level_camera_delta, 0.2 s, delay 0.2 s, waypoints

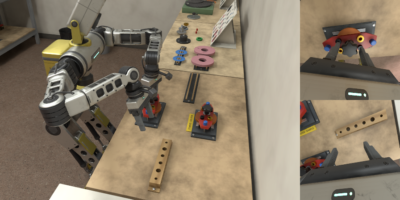R -7 687 870, 32 94 -13, -36 0 -93, 80. L 13 738 1122, 0 100 0, -55 0 -84, 60. Base. Camera 1639, 1 56 83, 100 -1 0

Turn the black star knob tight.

R500499501501498500500 L500500500500398500500 B500500500
